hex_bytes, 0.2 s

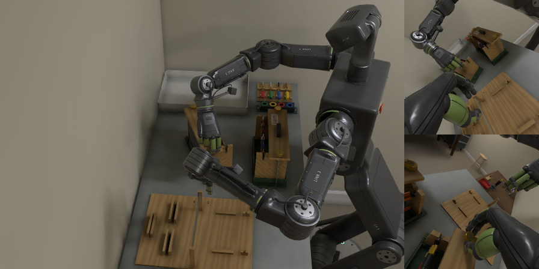R 30 1217 1292, 0 100 0, 21 0 -98, 16, tips 14 31 124, 23 61 125, 6 61 124, -10 41 59, -21 40 54. L 20 1146 1048, 0 100 -1, -21 -1 -98, 31, tips 15 -24 124, 23 -70 125, 6 -69 125, -10 -40 66, -21 -39 59. Base. Camera 1390, -1 67 74, 100 1 0

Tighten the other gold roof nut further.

81480380A7FC80AA38FED8098317DC7FF7E07FF7FF7ED7F480180E7ED8008037F1800800800800800800AE9800800800800800800800800800800800800800800800800800800
